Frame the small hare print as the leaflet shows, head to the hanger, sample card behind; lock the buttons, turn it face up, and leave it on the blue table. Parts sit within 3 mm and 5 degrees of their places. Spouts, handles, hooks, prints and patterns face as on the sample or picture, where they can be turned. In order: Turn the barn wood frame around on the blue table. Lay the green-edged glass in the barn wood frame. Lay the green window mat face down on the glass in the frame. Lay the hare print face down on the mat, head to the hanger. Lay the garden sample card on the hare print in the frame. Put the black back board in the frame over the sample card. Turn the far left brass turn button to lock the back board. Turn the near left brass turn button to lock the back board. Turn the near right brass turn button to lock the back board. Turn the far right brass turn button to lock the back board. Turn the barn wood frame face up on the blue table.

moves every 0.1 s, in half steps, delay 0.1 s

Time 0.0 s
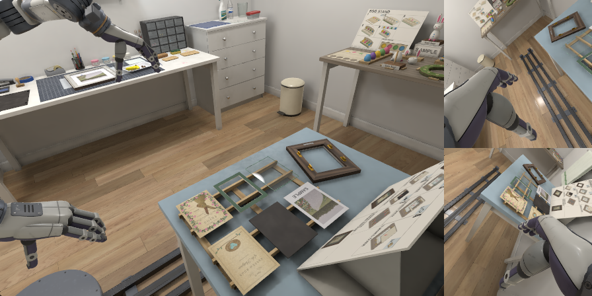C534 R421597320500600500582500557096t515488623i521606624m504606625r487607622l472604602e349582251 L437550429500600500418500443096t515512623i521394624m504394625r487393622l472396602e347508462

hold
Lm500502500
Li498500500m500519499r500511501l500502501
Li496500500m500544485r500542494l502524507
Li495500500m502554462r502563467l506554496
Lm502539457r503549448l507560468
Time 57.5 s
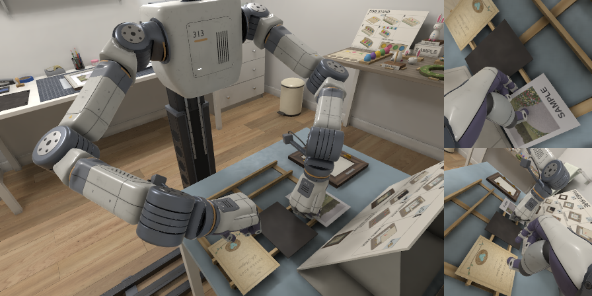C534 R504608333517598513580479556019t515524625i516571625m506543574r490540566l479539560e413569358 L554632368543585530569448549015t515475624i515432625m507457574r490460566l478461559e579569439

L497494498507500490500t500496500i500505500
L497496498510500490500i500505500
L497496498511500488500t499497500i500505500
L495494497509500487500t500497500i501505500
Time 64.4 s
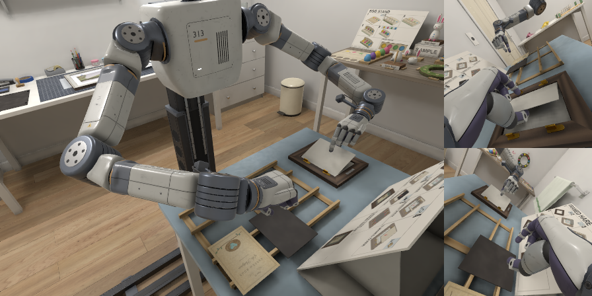C534 R526607348528594520577466555019t515524625i516571625m506543574r490540566l479539560e424576359 L589626425457585471558551563020t515477624i515429625m506456573r490459564l479461559e597575523

L518506510r500501501
L521500515r500501501
R502500501499500502500 L523500516
R512500508492500512500 L521498515
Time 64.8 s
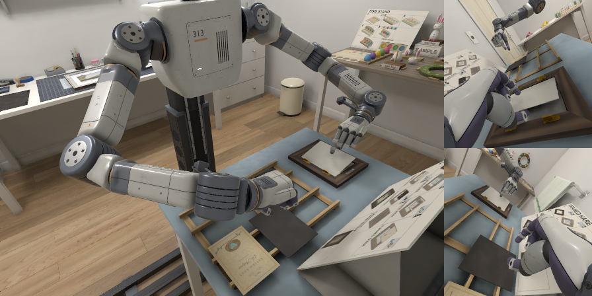C534 R526607348528594520577466555019t515524625i516571625m506543574r490540566l479539560e424576359 L592628426457585471558551563019t515477624i515429625m506456574r490460566l479461560e597575523

R524502519485500521500 L520498514
R535504527479500527500 L518490513
R540510530478500528500 L518480513
R542516531478500528500 L523466513499504497500
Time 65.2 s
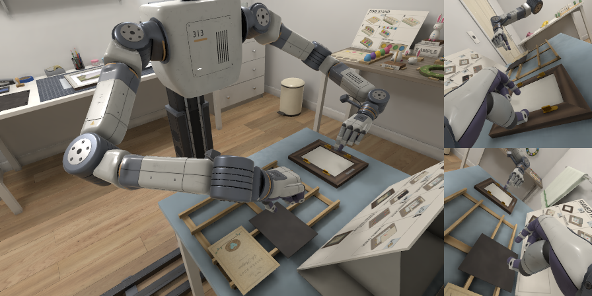C534 R530608351516598512580481557019t515524625i516571625m506543574r490540566l479539560e429573356 L596627429457586471558551563019t515477624i515429625m506456574r490460566l479461560e598574523

R540522530480500530500 L533456513500510493500
R536530525480500530500 L554454513500512490500
R531536522478500528500 L571460513500512490500
R526544518478500528500 L582470515500512490500
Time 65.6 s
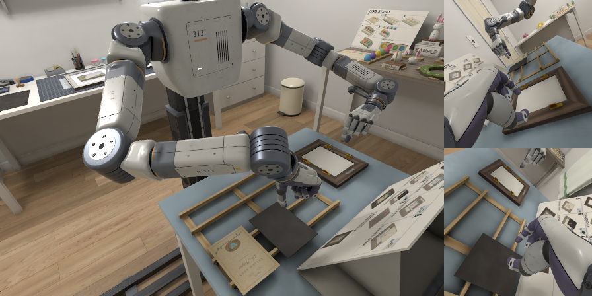C534 R537612356495600497581506558019t515524625i516571625m506543574r490540566l479539560e442570354 L603619432459587472564549560019t515477624i515429625m506456574r490460566l479461560e600570523

R519546515478500528500 L583480514500512490500
R512542511478500528500 L579488513500512490500e520490446
R508534506479500527500 L565492508500512490500
R504518501486500517500 L538496505
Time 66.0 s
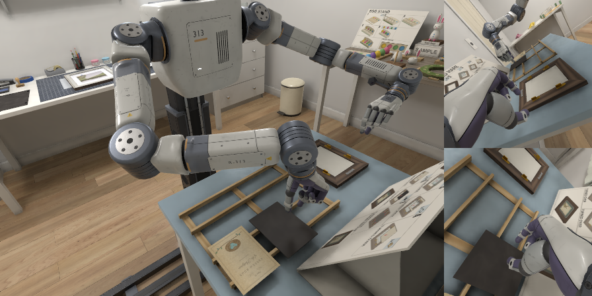C534 R540621359474595482577531555019t515524625i516571625m506543574r490540566l479539560e455569356 L620615434463589475572545554019t515477624i515429625m506456574r490460566l479461560e604568514

R500506500
hold
hold
L500500500
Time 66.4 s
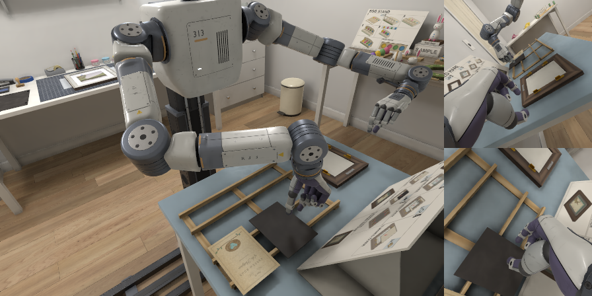C534 R541623359467591476575541553019t515524625i516571625m506543574r490540566l479539560e459568356 L625614435465590476574543551019t515477624i515429625m506456574r490460566l479461560e605567510

Lt500501501i500498501m500500501
Lt499508502i500490502m500499512r500501505l500501501
Lt499520502i501480502m499490532r499499525l502503513
Lt500529499i504472499m497462546r496474550l499491538
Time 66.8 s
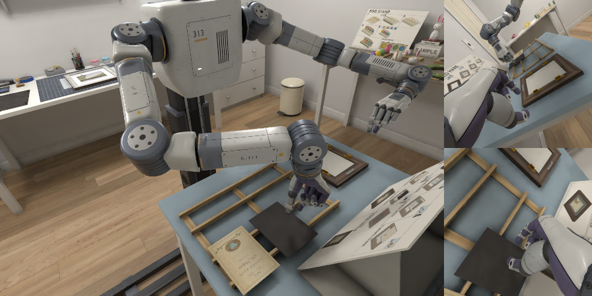C534 R541623359467591477575540553019t515524625i516571625m506543574r490540566l479539560e459568356 L625614435465590476574543552024t515480625i515425626m506457577r490460567l479461560e605567510

Lt501526497i503480498m497441536r497442548l493458546
Li504487497m499450516r499442527l491438527
Lm500476501r501460504l495448503
Li502497499m501491499r501483498l499476495
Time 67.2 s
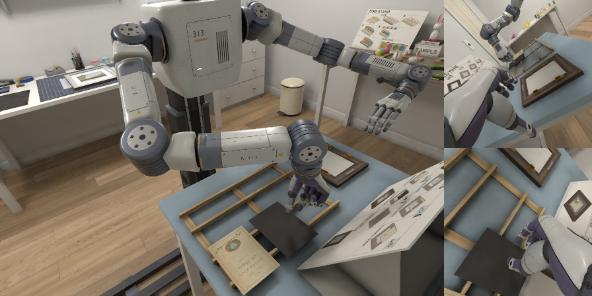C534 R541623359467592477575540553019t515524625i516571625m506543574r490540566l479539560e459568356 L625614435465591476574543552095t515510624i519397625m503402626r487411624l473423610e605567510

Ll501493497
R500508500 Ll500496498
R502520501
R501528503
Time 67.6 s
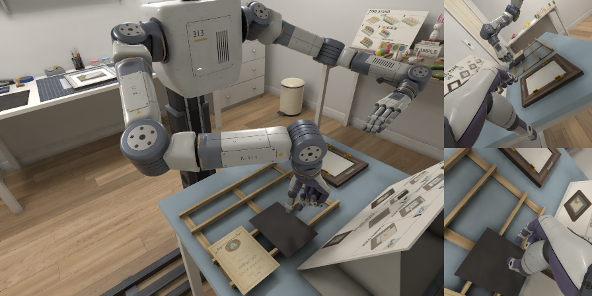C534 R541624359467592477575540553019t515524625i516571625m506543574r490540566l479539560e459568356 L625614435465591476574543552096t515512623i521397625m504394625r488394622l472400604e605567510

R500526500 Ll500498499
R497520498
R492514494
R487512491499500502500
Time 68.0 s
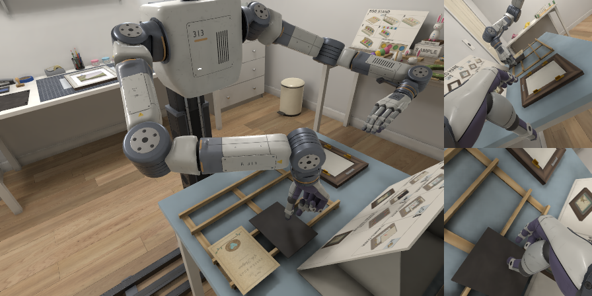C534 R541629359467591477575540553019t515524625i516571625m506543574r490540566l479539560e459571358 L625614435465591476574543552096t515512623i521397625m504394625r488394622l472396602e605567510

R488512492497500505500
R490512493494500508500
R492508494492500512500
R495504494490500515500
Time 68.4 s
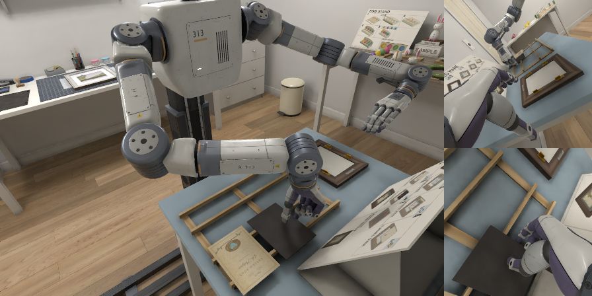C534 R538631357464590475573544552019t515524625i516571625m506543574r490540566l479539560e459571358 L625614435465591476574543552096t515512623i521397625m504394625r488394622l472396602e605567510

R498500496486500520500
R498500499482500522500
R499498502481500524500
R500498500485500519500e534484507
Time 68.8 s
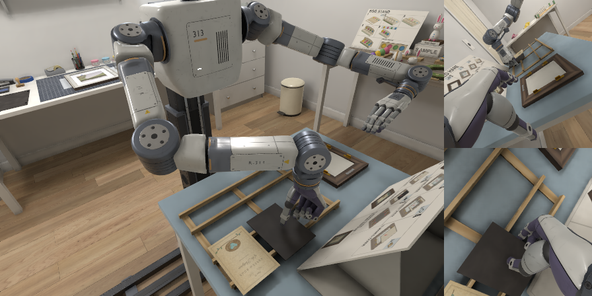C534 R537631356453582467567557547019t515524625i516571625m506543574r490540566l479539560e464569358 L625614435465591476574542552096t515512623i521397625m504394625r488394622l472396602e605567510

R500498500493500510500
hold
hold
hold
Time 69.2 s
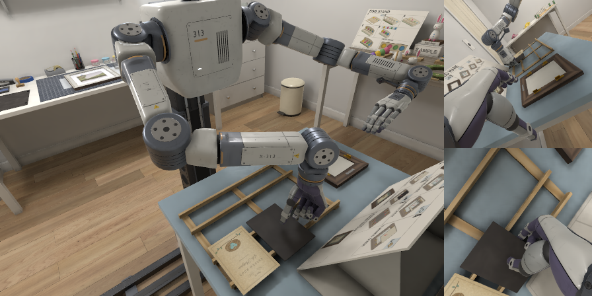C534 R536631356446575462562566543019t515524625i516571625m506543574r490540566l479539560e469567359 L625614435465590476574543552096t515512623i521397625m504394625r488394622l472396602e605567510

Rt500506500i499496500
R502500501499500502500
R502496501498500503500t500505500i500496500
R502494501497500505500t500505500i500495500
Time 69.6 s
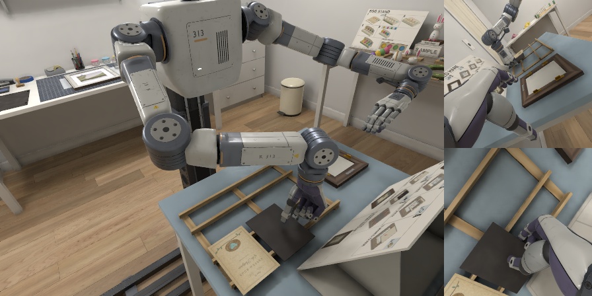C534 R536631356446575462562566543013t515528625i515569625m506543574r490540566l479539560e469567359 L625614435465590476574543552096t515512623i521397625m504394625r488394622l472396602e605567510

R502492501497500505500t500504500i500495500
R502492501495500507500t500505500i500495500
R502492501495500507500t500505500i501495500
R502492501497500505500t500505500i501495500
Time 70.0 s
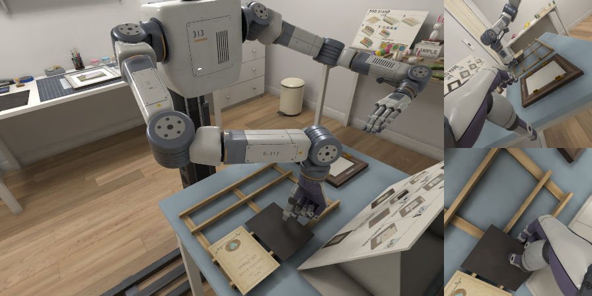C534 R537629356443572460559569542005t515533625i515564626m506543574r490540566l479539560e471566360 L625614435465591476574543552096t515512623i521397625m504394625r488394622l472396602e605567510

R502494501498500503500t500505500i501494500
Rt499505500i500494500
R500500500499500502500t499505500i500494500
Rt500503499i500496499
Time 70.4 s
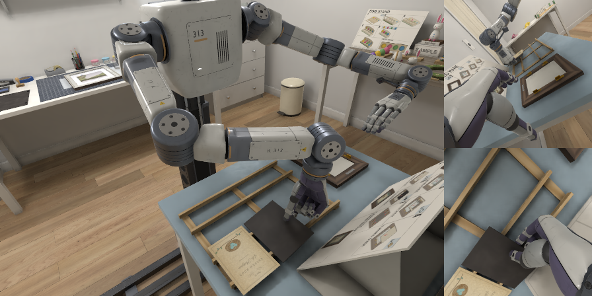C534 R537628356441570459557572540000t515538625i516558626m506543574r490540566l479539560e473565360 L625614435465591476574543552096t515512623i521397625m504394625r488394622l472396602e605567510

Rt501508497i501492497m500500498r500501498l500500498
Rt502512495i502489495m500500497r500500497
Rt502513495m500500497r500500497l501500497
R500500500m500500497r500500497
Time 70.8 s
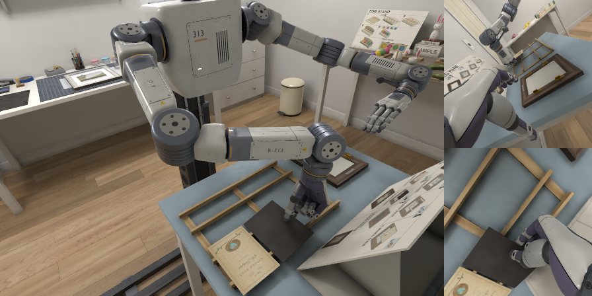C534 R537628356441569459557572540000t515539624i516555625m506543572r490540564l479539558e473565361 L625614435465591476574543552096t515512623i521397625m504394625r488394622l472396602e605567510

Rt501511496m500500497r500500497l501501497
R500496500m500500497r500500497
R500488500m500500497r500500497l500500498
R500474500501500498500m500500497r500500497l500500498
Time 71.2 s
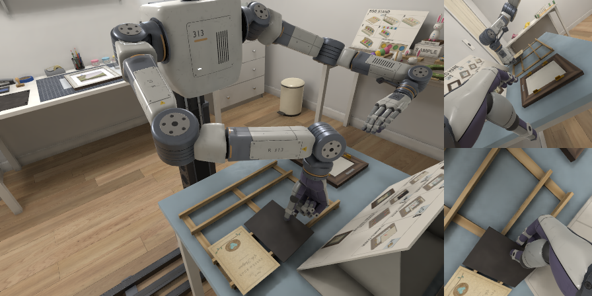C534 R537627356441569459557572540000t515540624i516555625m506544568r490540560l479540555e473565360 L625614435465591476574543552096t515512623i521397625m504394625r488394622l472396602e605567510

R502460501503502495500
R504442508508502488500m500500497r500501498l500501498
R510422517516504477500
R517414529522504469500
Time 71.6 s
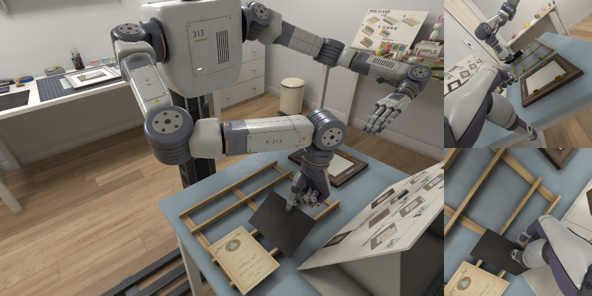C534 R538618357445574462561567542000t515541624i516554625m507544565r491540558l479540552e471563358 L625614435465590476574543552096t515512623i521397625m504394625r488394622l472396602e605567510

R525418544524504465500m500501498r499501499l500501499
R533432557523504467500e480496491
R541446567523504467500
R545460572524504468500r500502499
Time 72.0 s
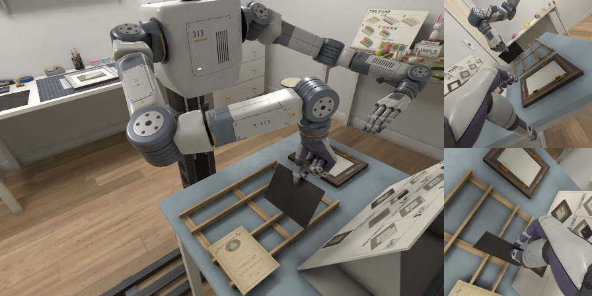C534 R544603367464590476576543549000t515541624i516554624m507545563r490541557l478541551e465561355 L625614435465590476574543552096t515512623i521397625m504394625r488394622l472396602e605567510

R547474576526504467500
R547482576524504465500
R547488579524506465500
R547494579523506467500
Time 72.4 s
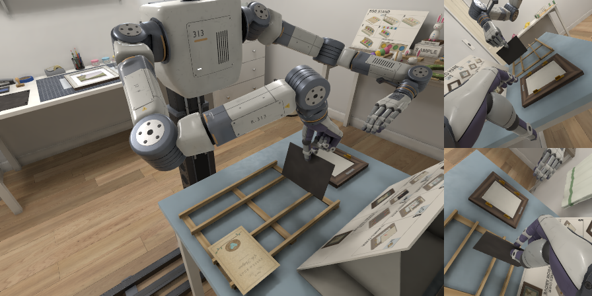C534 R555598383487599492584515551000t515541624i516554624m507545563r490543556l478541551e465566357 L625614435465590476574543552096t515512623i521397625m504394625r488394622l472396602e605567510

R549500580524504465500
R549506580524504465500
R547510579524504465500
R546514578524504465500
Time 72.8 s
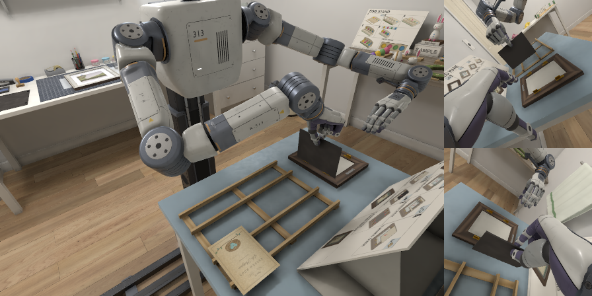C534 R566598400511599509586487549000t515541624i516554624m507545563r490543556l478541551e465576363 L625614435465591476574543552096t515512623i521397625m504394625r488394622l472396602e605567510

R546520578524504465500t502511496i501493498
R541528567524506465500
R527532545521506466500
R515528525517504473500
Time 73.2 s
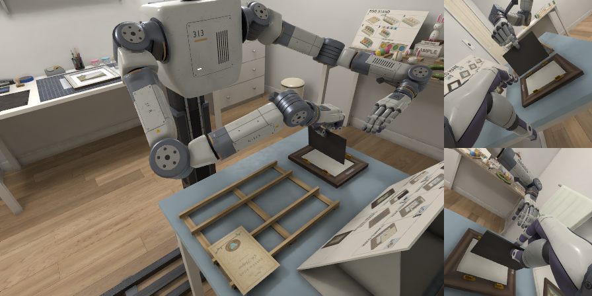C534 R576602415534591523581459541000t515541624i516554625m507545563r490543556l478541551e465589373 L625614435465590476574543552096t515512623i521397625m504394625r488394622l472396602e605567510

R503514509510502485500
R502502501
hold
hold
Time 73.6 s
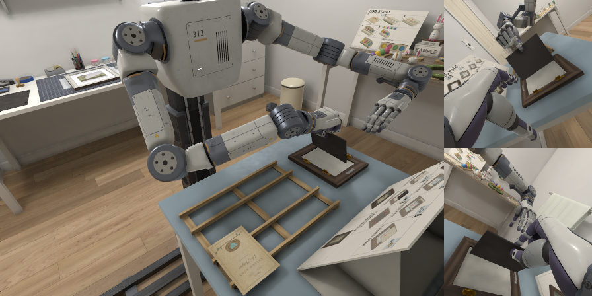C534 R577605417543586528577449538000t515541624i516555625m507545563r490543556l478541551e461595378 L625614435465591476574543552096t515512623i521397625m504394625r488394622l472396602e605567510

R514518512502496487500
R526534523504492476500
R534538528
R532526524502498494500
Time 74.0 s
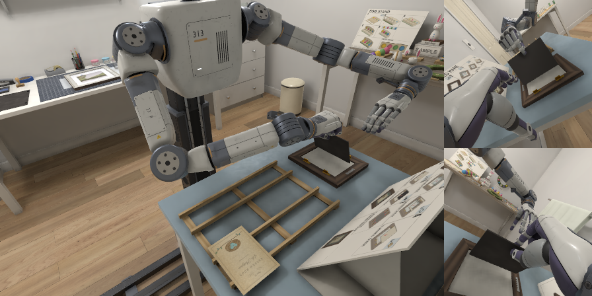C534 R581609420550581531570441539000t515541624i516555625m507545563r490543556l478541551e461597381 L625614435465591476574542552096t515512623i521397625m504394625r488394622l472396602e605567510

R522518518
R508514506
R499506502
hold
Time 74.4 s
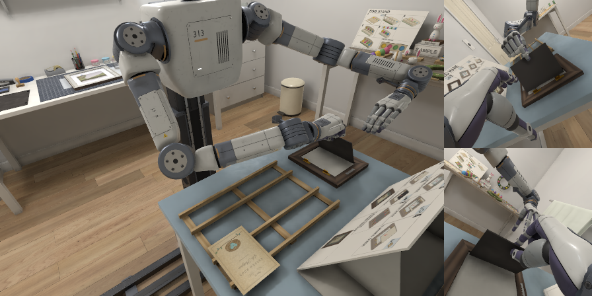C534 R585612423551580532570440539000t515541624i516555625m507545563r490543556l478541551e465598384 L625614435465590476574543552096t515512623i521397625m504394625r488394622l472396602e605567510

R500502500502498501500
R507504497505496503500
hold
hold
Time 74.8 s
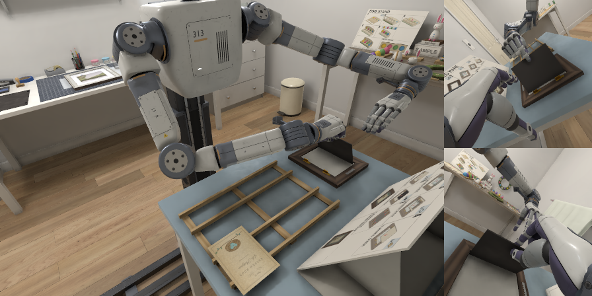C534 R586613423549580534570440539000t515541624i516555625m507545563r490543556l478541551e466598384 L625614435465591476574543552096t515512623i521397625m504394625r488394622l472396602e605567510

hold
R495500497t502508498i501493498 Lt500495501i500504500m500507500r500505500l500504502
R491504492t501503499i501498499 Lt500489501i500511500m500513500r500511500l501509505
R486510488t500499500i500501500 Lt499485501m500513500r500511500
R485516487t500497500i500503500e483502493 Lt499487500i500507498m500513500r500511500l500506503
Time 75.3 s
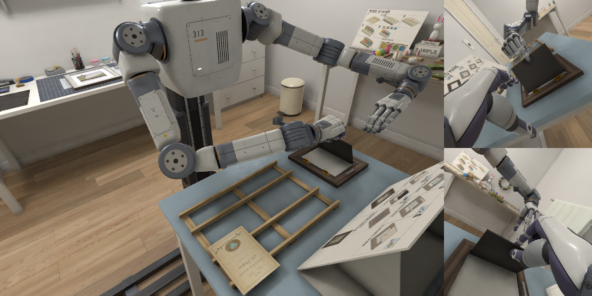C534 R585613422549580534570440539000t515541624i516555625m507545563r490543556l478541551e465598384 L625614435465590476574543552090t516506624i521403627m504401625r488400622l472400605e605567510

R485522490t500495500i499505500e482504495 Lt500488500i500509499m500512500r500511500l500508503
R485526490t500484500i499515500m500499505r500498503l500500503 Lt500487500i500513500m500512500r499511500l500509502
R487532491i499512500m500499504r500497504l500499503 Lt500488500i500513500m500512500r499511500l500511501
R490534490i499508500m500499508r500499505l501498506 Lt500489500i500512500m500512500r500512500l500513500
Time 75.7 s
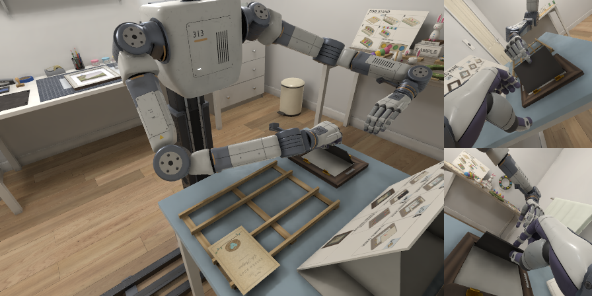C534 R582617420549580534570440539005t515533624i516562625m507544564r490542557l478541552e462599383 L625614435465590476574543552058t515490624i521416625m504417625r488414622l472411609e605568510

R493536495m500500506r500499503l500499503 Lt500491500i500512500m500512500r500512500l500512500
R497532498m500500503r500500502l500500503 Lt500491500i500510500m500510500r500512500l500513500
R502528501m500500502r500500502l500500502 Lt500492500i500504500m500505500r500506500l500505500
R502524501m500500502r500500502 Lt500497500i500503500m500503500r500505499l500505500
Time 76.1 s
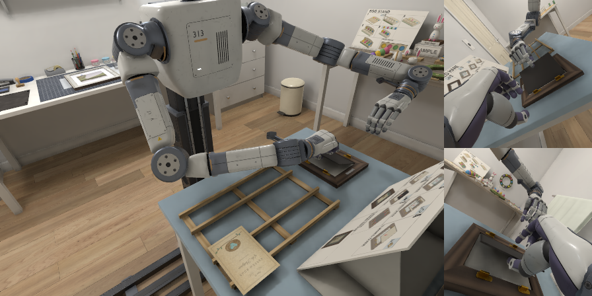C534 R580624419549580534570440539018t515523624i515570625m507543572r490540562l478540557e460601386 L625614435465591476574543552030t515477625i521432625m504432625r487430622l472427609e605568510

R495514497r500500502l500500501 Li501500500m499500500
R485506490m500500502r500500502l500500501 Lt500496499i500503500m500502500
R480500484r500500502 Lt500499500i500499500m500499500
R477500484 Lt500496499i500502500m500501500
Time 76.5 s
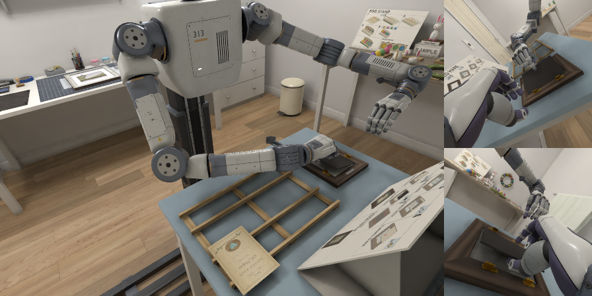C534 R579628418549580534570440539019t515523624i515570625m507543574r490540564l478540558e459603387 L625614435465590476574543552024t515473624i521434625m504435625r487434621l472432609e605568510

R479500485r500500501l501499501 Lt500501500i501500500m500499500
R480498486 Li500501500
R485488487
R483478486
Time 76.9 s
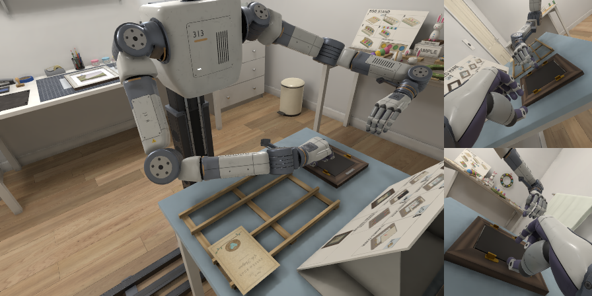C534 R575627415549580534570440539019t515523624i515570625m507543574r490540566l479539560e454603385 L625614435465590476574543552022t515471624i521435625m504434625r487434621l472432609e605568510

R481462485498498503500 Lm500501500
R476452478495498507500
R460446463493498507500
R443450446493498507500e454462444
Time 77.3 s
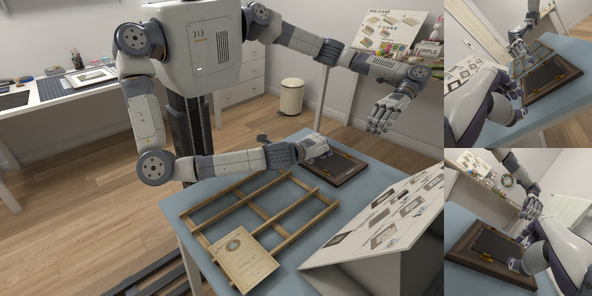C534 R571621412547582533571442541019t515523624i515570625m507543574r490540566l479539560e451600380 L625614435465590476574543552022t515472624i521435625m504435625r487434621l472432609e605568510

R432460433493496507500
R426472427494496508500 L497500498501500498500
R425482426494496508500 L481502489507500490500
R425490426493498507500 L459506479514500480500
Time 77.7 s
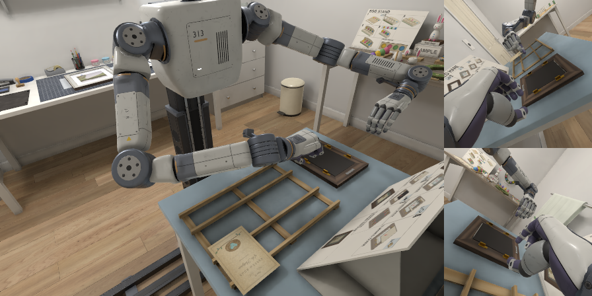C534 R557612399542586530573448545019t515523624i515570625m507543574r490540566l479539560e440593370 L625614435465591476574542552022t515472624i521435625m504435625r487434621l472432609e605568510

R425494426493498507500 L435512467517500475500
R423498425493496507500 L422520461518500474500
R424500423493496507500 L421532460517500475500
R429504427493496510500e447466485 L430542464517500475500e499502494
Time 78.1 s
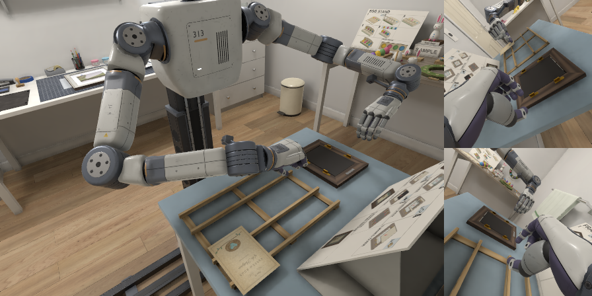C534 R541611384538589526575454548019t515523624i515570625m507543574r490540566l479539560e426587366 L614617430480597487580524555022t515472624i521435625m504435625r487434621l472432609e604566515

R440504436493498510500e457466485 L449546475517500475500
R454502451493498507500 L473542486516500477500
R473502472 L489528495510500485500
hold
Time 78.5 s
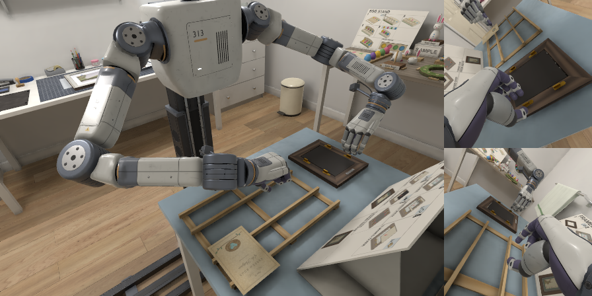C534 R528611371532592522576461552019t515523624i515570625m507543574r490540566l479539560e417581363 L603626425498600499582503557022t515472624i521435625m504435625r487434621l472432609e604567513

hold
hold
hold
L500510500t500496500i500504500m500505500r500504500l500505500
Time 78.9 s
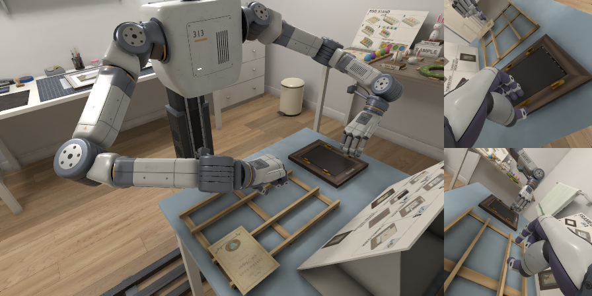C534 R527612370532592522576462552019t515523624i515570625m507543574r490540566l479539560e416580363 L603627425500600500582500557022t515472624i521435625m504435625r487434621l472432609e604568512

L500518500
L500520500t500496500i500505500m500505500r500504500l500505500
R500500500 L500514500t500496500i500505500m500505500r500504500l500505500
Li500505500m500505500r500504500l500505500
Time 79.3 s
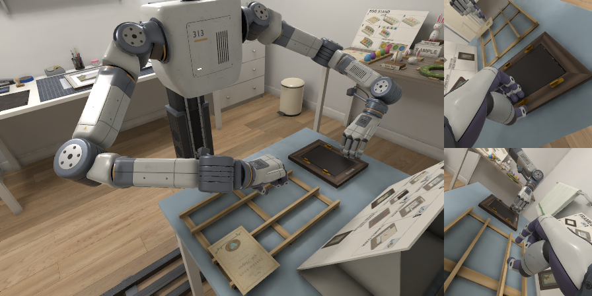C534 R527612370532592522576462552019t515523624i515570625m507543574r490540566l479539560e416580363 L603630425500600500582500557014t515468624i521439625m504440625r487438621l472437609e604569512

Lt500496500i500505500m500505500r500504500l501505500
L500504500t500496500i500505500m500500499r500504500l501505500
L500508500t500496500i500505500m500499500r500504500l500505500
Lt500496500i500501500r500504500
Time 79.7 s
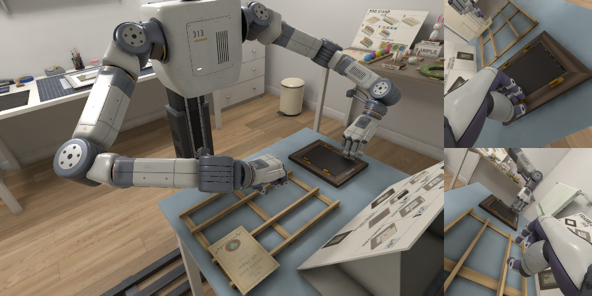C534 R527612370532592522576462552019t515523624i515570625m507543574r490540566l479539560e416580363 L603631425500600500582500557004t515464624i521445626m504444625r487443621l473444609e604569512

Lt500496500r500504500l500502500
Lt500496500
Lt500496498i500505498m500502499r500504500l500502500
Lt501486494i499511496m500505498
